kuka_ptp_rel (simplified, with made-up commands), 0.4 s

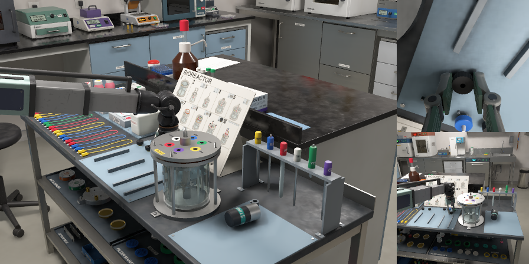R joints 16 79 126 126 0 -79 -46, 723 -195 808, 1 0 -100, -50 87 0, 26. Torso joints 681. Base. Camera -18 -1361 1501, 55 75 -38, 80 -60 -2

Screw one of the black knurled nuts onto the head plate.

PTP_REL {A1 -1.01, A2 3.49, A3 -5.2, A4 -5.2, A5 0.05, A6 -3.50, A7 -10.84}
GRIP(0.4)
